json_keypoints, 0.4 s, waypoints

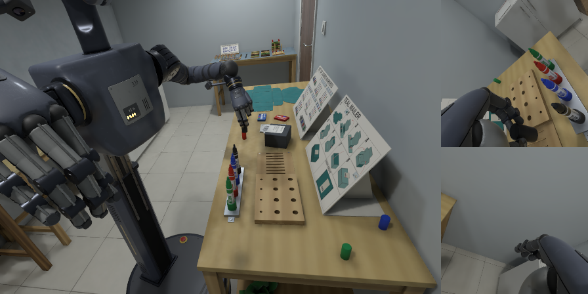R 410 -380 519, 0 0 -100, 100 0 0, 96, tips 15 -12 123, 21 106 124, 4 106 125, -13 107 122, -28 104 102. L 322 330 233, 19 9 -98, -48 88 -1, 16, tips 15 -31 124, 24 -63 125, 6 -61 125, -10 -42 56, -22 -42 51. Base. Camera 653 -475 657, -42 74 -52, 90 42 -13
{"right": {"points": [410.0, -380.0, 638.7, 351.9, -380.0, 518.8, 467.9, -380.0, 518.7], "thumb": [15.0, -12.0, 123.1], "index": [21.1, 105.6, 124.2], "middle": [4.0, 106.3, 125.3], "ring": [-12.5, 106.7, 121.6], "little": [-28.1, 104.4, 102.2]}, "left": {"points": [299.1, 319.6, 349.9, 313.0, 346.2, 232.4, 330.4, 314.7, 232.8], "thumb": [15.4, -31.0, 123.9], "index": [24.2, -62.5, 125.2], "middle": [5.7, -61.4, 125.2], "ring": [-10.0, -42.2, 55.9], "little": [-22.0, -42.0, 50.7]}, "base": [0.0, 0.0, 0.000]}

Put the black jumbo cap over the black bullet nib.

{"right": {"points": [410.0, -380.2, 638.9, 352.0, -380.2, 518.9, 468.0, -380.2, 518.8]}, "left": {"points": [270.0, 274.0, 336.2, 291.2, 288.9, 218.5, 297.3, 268.7, 219.0], "thumb": [16.3, -43.2, 120.1], "index": [22.9, -56.0, 123.1], "middle": [5.5, -54.6, 122.4], "ring": [-10.5, -41.7, 56.5], "little": [-21.7, -42.0, 50.6]}}
